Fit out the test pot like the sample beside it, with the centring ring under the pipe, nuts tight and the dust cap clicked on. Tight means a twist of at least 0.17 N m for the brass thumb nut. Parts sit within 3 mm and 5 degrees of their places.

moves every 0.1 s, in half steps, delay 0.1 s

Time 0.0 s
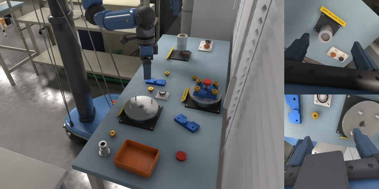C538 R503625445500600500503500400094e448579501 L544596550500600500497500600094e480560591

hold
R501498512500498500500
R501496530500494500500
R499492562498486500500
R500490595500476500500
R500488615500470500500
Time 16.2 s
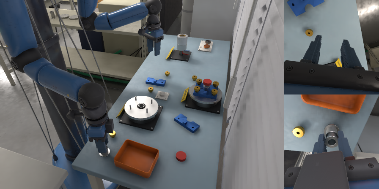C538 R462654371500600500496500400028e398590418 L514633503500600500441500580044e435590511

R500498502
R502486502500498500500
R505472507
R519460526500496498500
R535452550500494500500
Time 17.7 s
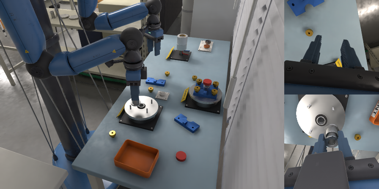C538 R492631413500600499495499400028e415591410 L514633503500600500441500580044e435590511

R510498515500498500500
R504498504 L498498500
hold
hold
R502516500
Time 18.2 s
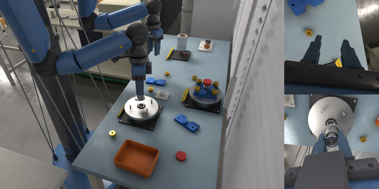C538 R496630418500600500496500400028e418591411 L513633503500600500441500580044e435590511

R504534502
R502542502
R500540500 L500500500
R500528500
R500514500
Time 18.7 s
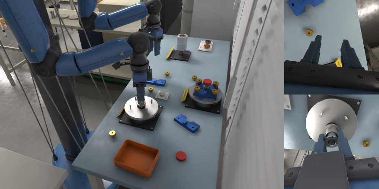C538 R496638418500600500496500400028e417591411 L514633503500600500441500580044e435590511

R500506500
hold
hold
R500502500500500500512
hold
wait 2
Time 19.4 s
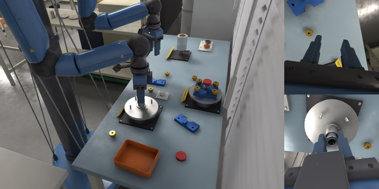C538 R496640418500600500496500400028e417591410 L513633503500600500441500580044e435590511

hold
hold
R500490500
R500476500
R502462500
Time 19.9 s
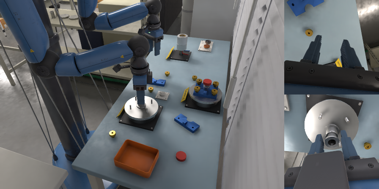C538 R496640418500600500496500400040e417591410 L514633503500600500441500580044e435590511

R504452498
R523462490500494500490
R549486479500482500500
R574508468500468500500
R593526460500454502500
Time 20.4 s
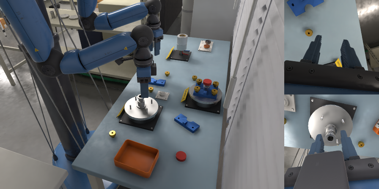C538 R502631416500600500503500400033e424590411 L513633503500600500441500580044e435590511

R603538457500444500500
R603542457500440500500
R595544460500442500500
R586542465500448498500
R567536473498462498500
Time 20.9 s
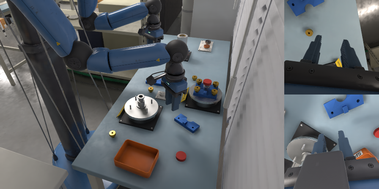C538 R528641405499600500551501414030e449582408 L514633503500600500441500580044e435590511

R544528481498482498500
R523518490
R508506497
hold
hold
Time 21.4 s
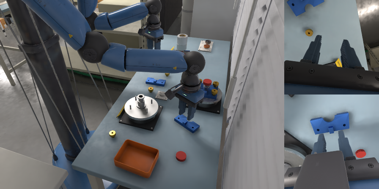C538 R539648400499600500565500424030e461575406 L514633503500600500441500580044e435590511

hold
R500510502500498500500
R500524502
R500536502
R498542502
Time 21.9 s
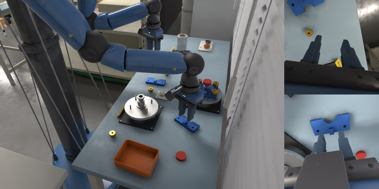C538 R539650400500600500566500424030e461575406 L514633503500600500441500580044e435590511

R500534500
R500522500
hold
hold
R500500500
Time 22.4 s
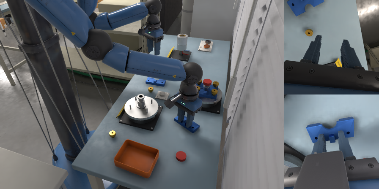C538 R539658400500600500565500424030e464573406 L514633503500600500441500580044e435590511

hold
hold
R500498500500498500470
hold
hold
hold
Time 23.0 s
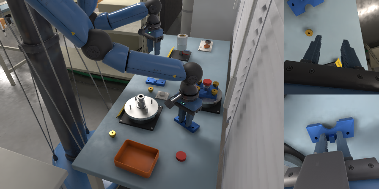C538 R539658400500600500566500425016e464573406 L514633503500600500441500580044e435590511

hold
hold
R500498500
R498484500
R494464499
R478440498500494500500
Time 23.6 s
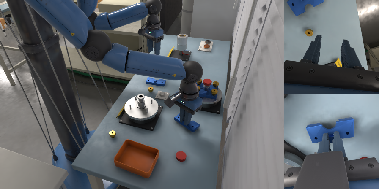C538 R539656400500600500566500425011e463574406 L514633503500600500441500580044e435590511

R456422493500488500500
R431420491500482500500
R413426491500478500500
R398436491500476502500
R388446494500476502500
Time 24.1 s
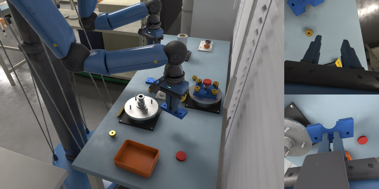C538 R522636398501600500577499436011e445584406 L514633503500600500441500580044e435590511

R383464500500476502500
R383480507500474502500
R403506520500472502500
R430530531500472502500
R464538532500478500500
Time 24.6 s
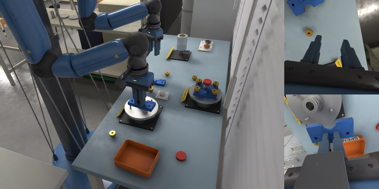C538 R494631401500600499590500456011e418591409 L513633503500600500441500580044e435590511

R491532525502488500500
R500518514502494500500
R502506504500498500500
hold
hold
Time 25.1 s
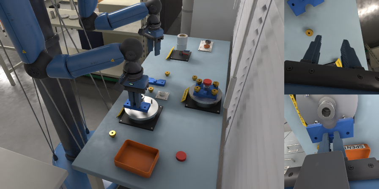C538 R491637405500600500593500464011e412591410 L514633503500600500441500580044e435590511

hold
hold
R505500511
R508504521
R510508523500498500500
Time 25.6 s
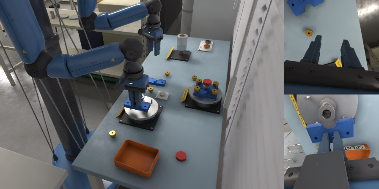C538 R491637407500600500593500464011e412591410 L513633503500600500441500580044e435590511

R508510521
R505508513
R502506504
R500506500
R498508500
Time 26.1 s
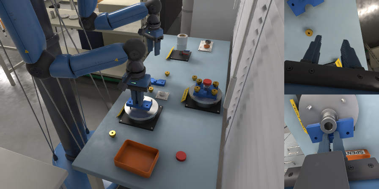C538 R493640410500600500594500465011e414591410 L514633503500600500441500580044e435590511

hold
hold
hold
R500510500
R500520498
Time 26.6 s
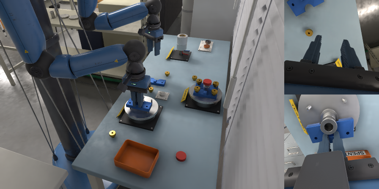C538 R493641410500600500594500465011e413591410 L514633503500600500441500580044e435590511

R498520498
R498518500
hold
hold
hold
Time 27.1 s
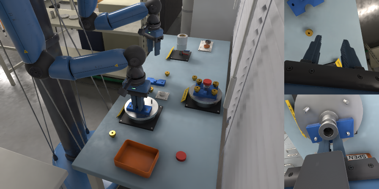C538 R493646410500600500594500465011e413591410 L514633503500600500441500580044e435590511

R500500500500500500513
hold
hold
hold
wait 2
R500492500 L499504492500500500485
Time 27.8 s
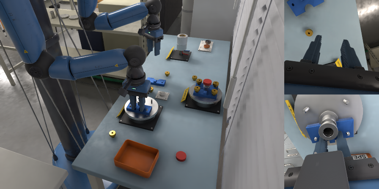C538 R493646410500600500594500465024e413591410 L514633503500600500441500580044e435590511

R498476498 L501510476500498502500
R494468479500506500500 L501522452500482502500
R490470447500518500500 L502534424500454500500
R481474415500530500500 L502544408500434500500
R476476391500540500500 L503548402498426500500
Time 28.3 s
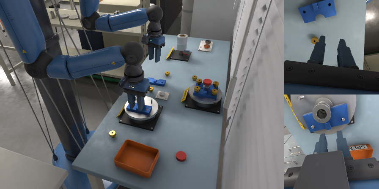C538 R491639402500600500590500456024e412591410 L514639490499600501423499564029e438590513

R473478378500544500500 L501542416498440498500
R473478374500544500500 L500532444498468500500
R471482374500544502500 L501520470498488500500
R471484374498542502500
R473486376498540502500 L500500498
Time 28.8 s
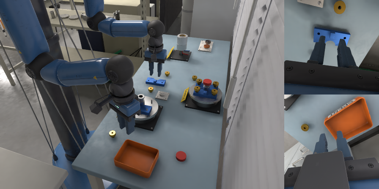C538 R483634369500600501565501424024e414591407 L514648474500600500406500533029e444591513

R474490385498536500500
R480494407498528500500
R487498436498518502500
R492500463498510502500
R498500486
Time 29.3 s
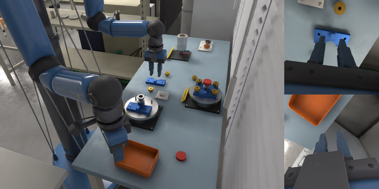C538 R478632344500600501543501410024e421590399 L514648474500600500406500533029e444591513

hold
hold
R500500500
L498506500
L498516500
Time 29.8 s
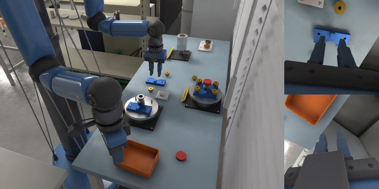C538 R478632343500600500542500409024e422589398 L514648474500600500406500533029e444591513

L498528500
L498540502
L498540502
L500528500
L500514500
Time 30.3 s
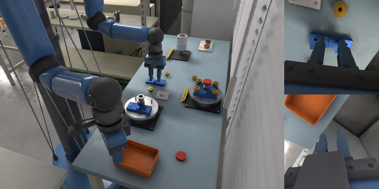C538 R478632343500600500542500409024e422589398 L514657474500600500406500533029e444591513

L500506500
hold
hold
L500498500500500500470
hold
L500500500
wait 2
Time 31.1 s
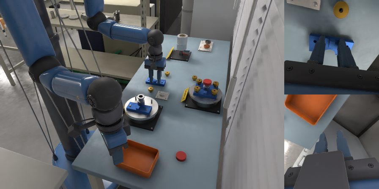C538 R478632343500600500542500409024e422589398 L514658474500600500406500533024e444591513

hold
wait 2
L500496500
L498484496500504500500
L497468490500514500500
L493460473500550500500
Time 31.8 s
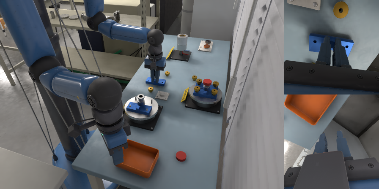C538 R478632343500600500542500409024e422590398 L514657474500600500406500534011e444591513

L488458459500588500500
L487460454500606500500
L487466454500612500500
L487470454500614500500
L487472454500614500500
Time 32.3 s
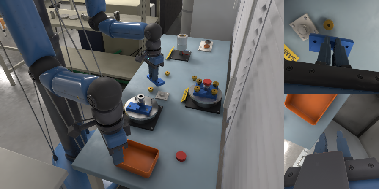C538 R478632343500600500542500409024e422589398 L511647463500600500458500591011e447591512

L487472454500614500500
L485474454500614500500
L485474452500614500500
L485476450500614500500
L485478450500614500500
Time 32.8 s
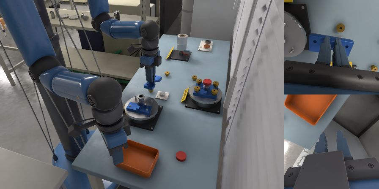C538 R478632343500600500542500409024e422589398 L507639451500600500561500579011e452591508

L485482450500614500500
L484486446500614500500
L482492446500606500500
L485502452500576500500
L488510464500544500500
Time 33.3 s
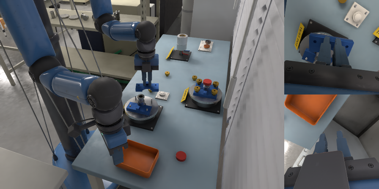C538 R478632343500600500542500409024e422589398 L503635436500600500599500484011e457590500

L492508481500520500500
hold
hold
hold
hold
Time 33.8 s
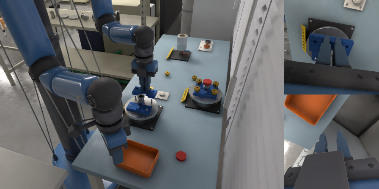C538 R478632343500600500542500409024e422589398 L501637431500600500593500464011e458590497

L497502490
L492504479
L490508477
L492510481
L495508489
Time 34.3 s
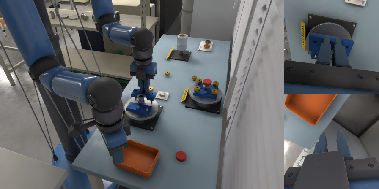C538 R478632343500600500542500409024e422589398 L500638428500600501593500464011e459590495

L498506498498500502500
L500506500
L500508500
hold
hold
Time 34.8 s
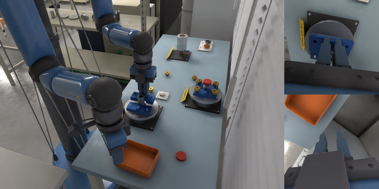C538 R478632343500600500542500409024e422589398 L499641426499600500593500464011e459589495

hold
hold
L500510502
L500520502
L500522502
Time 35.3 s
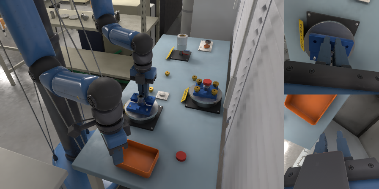C538 R478632343500600500542500409024e422589398 L499643426499600500593500464011e459590495

L500516500
L500510500
hold
hold
L500500502500500500513
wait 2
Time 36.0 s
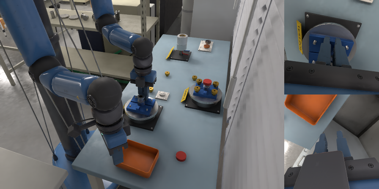C538 R478632343500600500542500409024e422589398 L499646426499600500593500464011e459590495

hold
L500500500
hold
L500490500
L500476500500498500500
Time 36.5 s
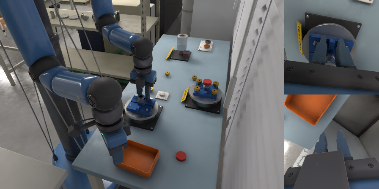C538 R478632343500600500542500409024e422589398 L499646427499600500593500464024e459590495

L503470512500478500500
L509474533500446500500
L513486550500416500518
L514500556502398500500
L514508556502392500500
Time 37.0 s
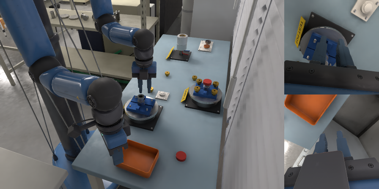C538 R478632343500600500542500409024e422589398 L501640433500600499600500501024e457590499

L514512554500390500500
L515514552500388500500
L513516552500388500500
L513518550500390500500
L513520552502390500500
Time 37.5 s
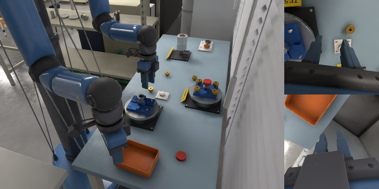C538 R478632343500600500542500409024e422589398 L505643448500600499548501588042e452591508

L511522547502406500500
L510522539500436500500
L507516525500466500500
L503506510500486500500
hold
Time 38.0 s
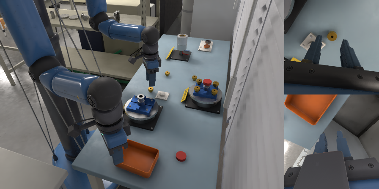C538 R478632343500600500542500409024e422589398 L508649459499600500477500597042e448591512

hold
hold
hold
L500520500
L500542500
L498546500
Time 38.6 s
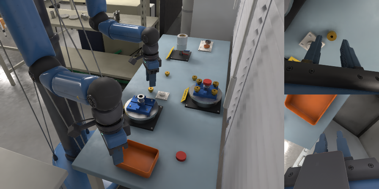C538 R478632343500600500542500409024e422589398 L508651459500600500476500597042e448591512

L500540500
L500524500
hold
hold
hold
hold
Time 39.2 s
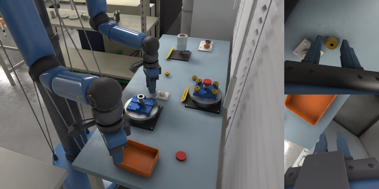C538 R478632343500600500542500409024e422589398 L508659459500600500476500597042e448591511

L500500500500500500460
L500500500500500500460
L500500500500500498460
hold
hold
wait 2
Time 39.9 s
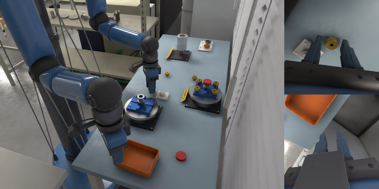C538 R478632343500600500542500409024e422589398 L508659459500600500476500597035e448591512

L500498500500500502472
hold
hold
L498492500
L496478496
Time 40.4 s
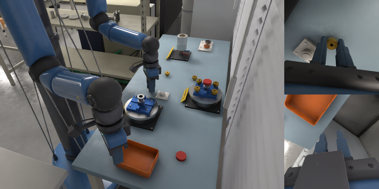C538 R478632343500600500542500409024e422589398 L508659459499600500476500597023e448591511

L490464483500480500500
L480452464500448500500
L471448451500422500500
L468450444500408500500
L468454444500404502500
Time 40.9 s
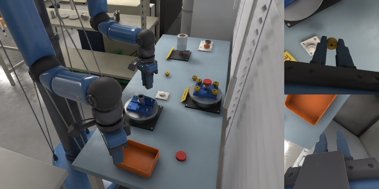C538 R478632343500600500542500409024e422589398 L503647450500600500437500578023e449591511

L468456444500402502500
L468458444500402502500
L466458440500402500500
L466460440500410500500
L473472453500444500500
